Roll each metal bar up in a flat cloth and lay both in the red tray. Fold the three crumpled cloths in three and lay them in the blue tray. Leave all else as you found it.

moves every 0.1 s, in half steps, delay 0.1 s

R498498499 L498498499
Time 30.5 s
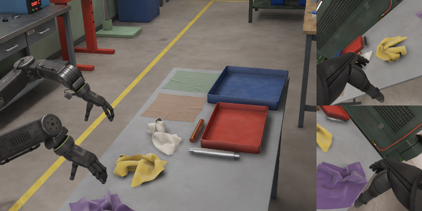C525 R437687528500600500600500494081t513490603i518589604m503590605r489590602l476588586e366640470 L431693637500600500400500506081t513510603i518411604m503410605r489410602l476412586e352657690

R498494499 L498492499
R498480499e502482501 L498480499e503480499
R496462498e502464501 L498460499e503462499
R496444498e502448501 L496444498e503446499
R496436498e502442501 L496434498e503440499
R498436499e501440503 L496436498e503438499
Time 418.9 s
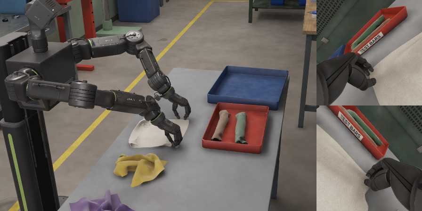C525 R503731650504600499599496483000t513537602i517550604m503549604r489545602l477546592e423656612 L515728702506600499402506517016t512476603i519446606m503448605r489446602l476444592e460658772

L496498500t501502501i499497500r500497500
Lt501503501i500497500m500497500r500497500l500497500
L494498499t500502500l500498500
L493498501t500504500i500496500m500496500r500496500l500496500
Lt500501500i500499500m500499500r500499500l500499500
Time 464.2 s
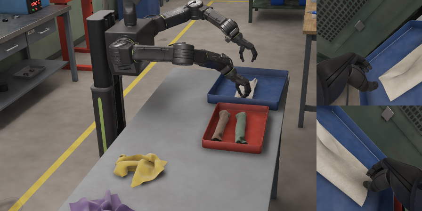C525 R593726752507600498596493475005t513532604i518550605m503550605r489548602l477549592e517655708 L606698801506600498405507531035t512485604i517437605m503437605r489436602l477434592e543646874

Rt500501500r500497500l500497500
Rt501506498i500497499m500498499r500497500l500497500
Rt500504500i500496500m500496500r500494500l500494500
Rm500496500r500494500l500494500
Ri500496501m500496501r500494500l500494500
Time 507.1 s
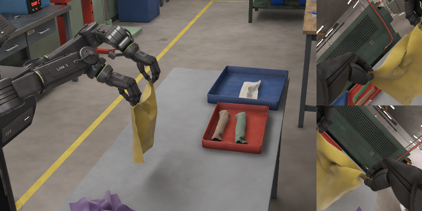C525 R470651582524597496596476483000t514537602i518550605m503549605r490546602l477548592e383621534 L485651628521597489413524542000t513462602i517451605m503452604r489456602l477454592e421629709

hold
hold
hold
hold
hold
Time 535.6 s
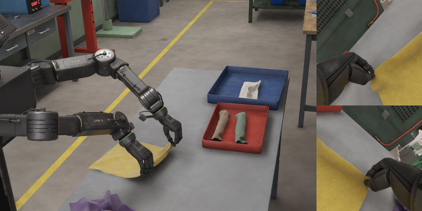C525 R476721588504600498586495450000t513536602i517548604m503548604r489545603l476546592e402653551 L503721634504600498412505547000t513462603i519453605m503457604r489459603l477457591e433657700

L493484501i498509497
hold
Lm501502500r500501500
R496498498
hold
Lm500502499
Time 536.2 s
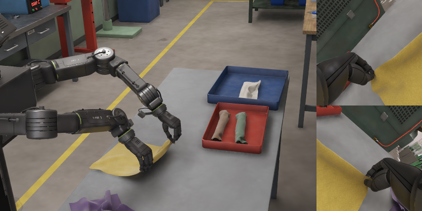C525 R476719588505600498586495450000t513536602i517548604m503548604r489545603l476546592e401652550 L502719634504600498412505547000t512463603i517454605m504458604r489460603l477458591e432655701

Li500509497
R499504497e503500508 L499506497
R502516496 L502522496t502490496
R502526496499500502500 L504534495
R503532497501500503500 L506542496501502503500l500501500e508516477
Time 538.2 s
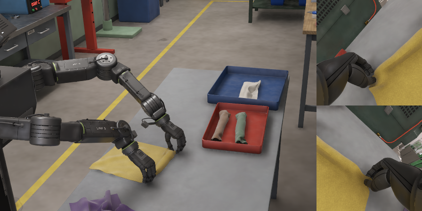C525 R478730587503600499586497449000t513536602i517548604m503548604r489545603l476546592e402659553 L504730633503600499412503548012t512473604i518449606m504448605r489449602l477447592e434660696

Lr500497500
L496494498t500505500i500495500m500496500r500495500l500495500
L496492498m500496500r500496500
L496488498t500505500i500496500m500496500r500496500l500496500
L496486498t500504500i500496500m500496500r500496500l500496500
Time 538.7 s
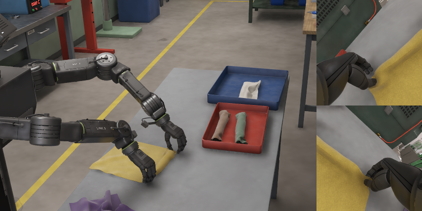C525 R478730587503600499586497449000t513536602i517548604m503548604r489545603l476546592e402659553 L504729632503600498412503548021t512477604i518444606m504444605r489443602l477442592e434660696

L494484498t500504500i500496500m500496500r500496500l500496500
L494482498t500505500i500495500m500495500r500495500l500495500
L494482498
Lm500498500
hold
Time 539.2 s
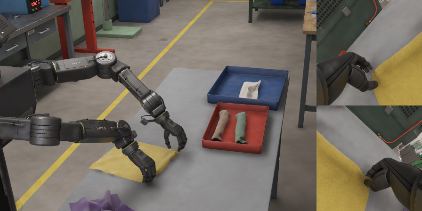C525 R478730587503600499586497449000t513536602i517548604m503548604r489545603l476546592e402659553 L504726632503600498412503548033t512483604i518438606m503437605r489437602l477436592e434659697

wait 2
L498504495
L498512490501500503500t501499500i500501500r500501500
L498516488
L500518491
L498518495
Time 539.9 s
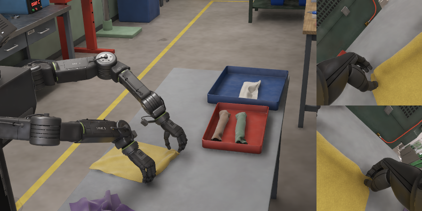C525 R478730587503600499586497449000t513536602i517548604m503548604r489545603l476546592e402659553 L504727631502600499412502548033t513483604i518438606m503437605r489437602l477435592e434659696

L497518497
L496514498
L496512498
hold
hold
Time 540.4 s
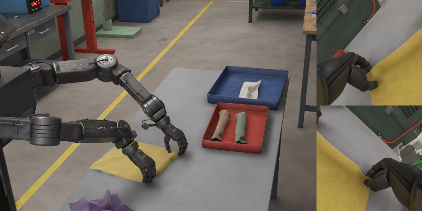C525 R478730587503600499586497449000t513536602i517548604m503548604r489545603l476546592e402659553 L504731631501600499412502548033t513483604i518438606m503437605r489438602l477435592e435661694

Lt500501500
Lt500499500i500501500m500502500r500501500l500502500
Lt501495500i500504500m500501500r500506500l500507500
R498498499 Lt501489498i500507498m500503499
Lt502484497i500509498m500504499r500505500
Lm500504499r500503500l500503500
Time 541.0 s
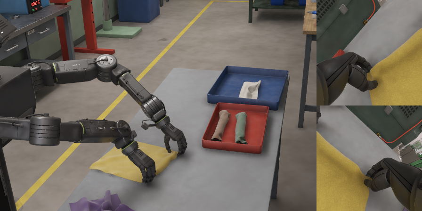C525 R478730587503600499586497449000t513536602i517548604m503548604r489545603l476546592e402659553 L504731631501600499412501548027t512480604i518442605m503439605r489442602l477441592e435661694

Lt501491498m500503500r500503500
Lt500497500i500503500m500503500r500503500l500503500
Lt499502501i500501500m500502500r500503500l500503500
Lt499505502i500500501r500503500l500503500
Lt499505502m500501501r500503500l500503500
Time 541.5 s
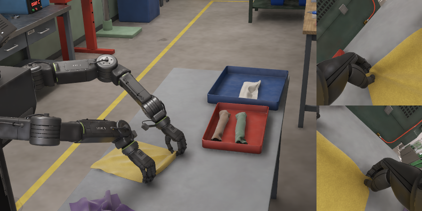C525 R478730587503600499586497449000t513536602i517548604m503548604r489545603l476546592e402659553 L504731630502600499412502548009t514467602i518448604m504444604r489447602l477445592e435662694

Lt499505502i500499501m500500501r500501500l500501500
Lt499507502i500497501r500498500l500498500
Lt499509502i500495501m500498501r500494500l500494500
Lr500494500l500494500
Lt500509502i500495500r500495500
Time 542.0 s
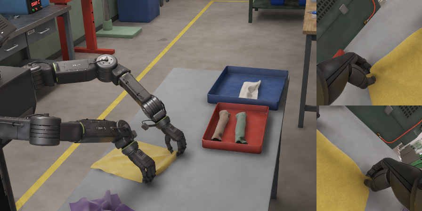C525 R478730587503600499586497449000t513536602i517548604m503548604r489545603l476546592e402659553 L504731630502600499412502548015t513472603i518445605m504443605r489445602l476443592e435661694

Lt500509502m500499500
Li500501500m500501500r500501500l500501500
Li500502500
Lt500502500i499500500r500504500l501503500
Lt501494499i500502499m500502499r500505500l501505500
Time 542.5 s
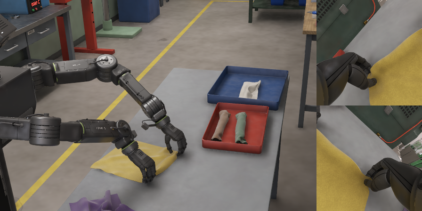C525 R478730587503600499586497449000t513536602i517548604m503548604r489545603l476546592e402659553 L504731630501600499412502548020t512476604i518444605m504443606r489443602l476442592e435661694

Lt501488497i500505499m500503499
Lt501485496i500507498m500504498l500503500
Lm500503499
Li500504499m500503499r500502500l500501500
Ll500501500
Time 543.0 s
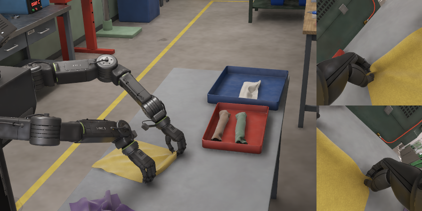C525 R478730587503600499586497449000t513536602i517548604m503548604r489545603l476546592e402659553 L504731630501600499412502548003t513463601i517448604m504447604r489448602l477447592e435662694

hold
Lt500497499i500503499m500502500r500501500l500502500
Lr500501500
Lt501496499i500504499
Lr500501500
hold
Lt500496499m500501500r500501500l500501500
Lm500502500
Li499504499r500501500
Lt500495498i499505499l500501500
Lr500501500
Lm500502500
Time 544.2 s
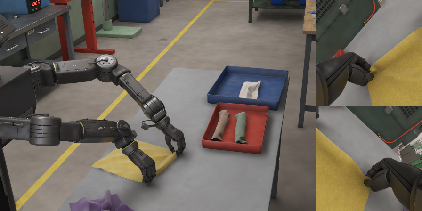C525 R478730587503600499586497449000t513536602i517548604m503548604r489545603l476546592e402659553 L504731630502600499412502548000t513462601i517449604m503450604r489452602l477450592e435662694

Lr500501500l500501500
Li500505499
Lt501494498m500502499r500501500
Li500506499
hold
Lr500501500l500501500
Lt501493497i500506498m500502499
Lm500502500
R498496499 L496500500
R496486500 L493488501
R493474501500498500500 L489474504501498498500
R492464503498498499500 L487460505499496497500m500502499
R490458502499496497500e498472495 L485452504498496495500e495472517
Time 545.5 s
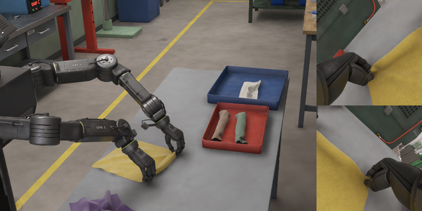C525 R478729587503600498586497449000t513536602i517548604m503548604r489545603l476546592e402658552 L504730631502600499412502548000t514463602i518450605m503452604r489454602l477452592e434661695

R490456502499496497500e496468494 L484450506497496497500
R489454500499496497500 L485448504497496497500
R489452500499496497500 L485446504499496497500
R488450502499496497500 L483446504499496497500
R490446502499494497500 L483442504499496497500
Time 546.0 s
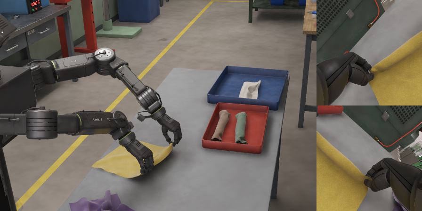C525 R476720588505600498587495452000t513536602i517548604m503548604r489545603l476546592e401651550 L501720632505600497411505545000t514462602i518450605m503453604r489454602l477452592e433655700

R488444502499494497500 L481442505499496497500
R489442500497494497500 L481440503500496496500
R488444502 L481440505
R489442500499496497500e490464493 L481438503499498497500
R488440502499496497500 L481438503499498497500
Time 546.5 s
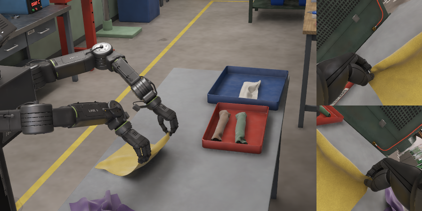C525 R475709588507600496589492455000t513536602i517548604m503548604r489545603l476546592e399645547 L498708633507600497410508542000t514462602i518450605m503453604r489454602l477452592e430650705

R487438501500494496500 L481438505499496497500
R487436501500494496500 L479436504497496497500e487472514
R487436499499494497500 L479434504499496497500
R487434499499496497500 L479432504499496497500
R487432501499496497500t501508497 L479430504499496497500
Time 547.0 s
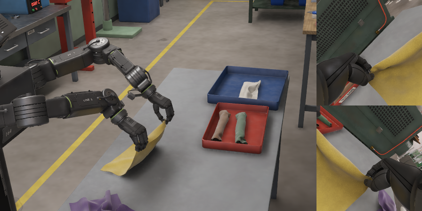C525 R473696589510599496590490458000t513536602i517548604m503548604r489545603l476546592e396638545 L495696634509599496409510540000t514462602i518450605m503453604r489454602l477452592e427645708

R487430501497494497500 L479430504499496497500
R487428499497494497500e483464495 L479428504499498497500
R486426498e482462497 L479428504499498497500
R486426498499496497500e477448503 L477426503499496497500
R485424500499494497500e474446504 L477426503500496496500
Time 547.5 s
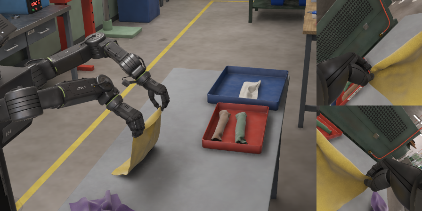C525 R471682589512599495592487462000t514536602i517549604m503548604r489545603l476546592e393630543 L491682635512599495408513538000t514462602i518450605m503453604r489454602l477452592e425640711

R485422500500494496500e474450504 L475422502500496496500
R486420498e476460500 L475422502
R486418498499496497500e475460502 L475420502499496497500
R486416496497496497500e471452507 L475420502499496497500
R484414497497494497500e470452509 L473416501497496497500
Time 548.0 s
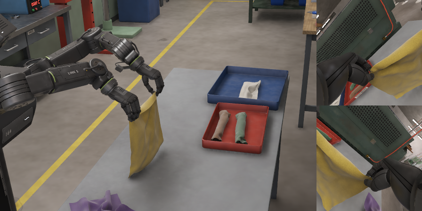C525 R468667589514599495592485465000t514536602i517549604m503548604r489545603l476546592e387620544 L487666636514599495408515535000t514462602i518450605m503453604r489454602l477452592e422635713

R484418497e472460505 L473420501
R487440499499496497500 L480442502499498497500
R492466499
hold
hold
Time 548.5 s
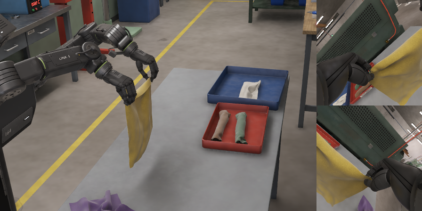C525 R466652589516598494593483468000t514536602i517549604m503548604r489545603l476546592e382613545 L483653637516598494407517533000t513462602i518450605m503453604r489454602l477452592e419630713

hold
L496496498
hold
hold
R496500498
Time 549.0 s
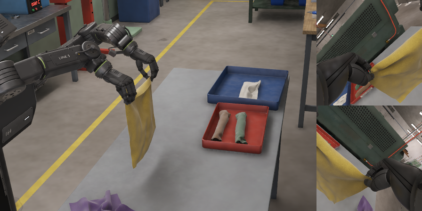C525 R466652589516598494593483468000t514536602i517549604m503548604r489545603l476546592e382613545 L483652636516598494407517533000t513462602i518450605m503453604r489454602l477452592e419630713

hold
hold
hold
hold
R496498498
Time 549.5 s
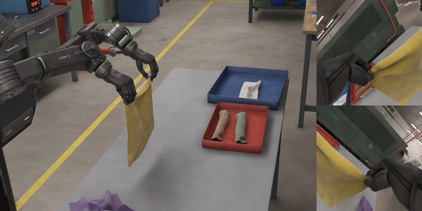C525 R466652589516598494593483468000t514536602i517549604m503548604r489545603l476546592e382613545 L483652636516598494407517533000t513462602i518450605m503453604r489454602l477452592e419630713

hold
hold
hold
hold
R496498498
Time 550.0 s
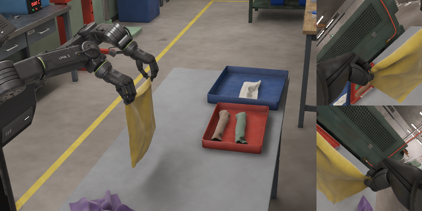C525 R466652589516598494593483468000t514536602i517549604m503548604r489545603l476546592e382613545 L483652636516598494407517533000t513462602i518450605m503453604r489454602l477452592e419630713

hold
hold
hold
hold
hold
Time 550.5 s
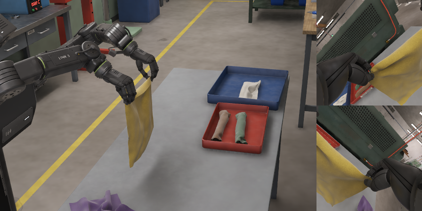C525 R466652589516598494593483468000t514536602i517549604m503548604r489545603l476546592e382613545 L483652636516598494407517533000t513462602i518450605m503453604r489454602l477452592e419630713

hold
hold
hold
hold
hold
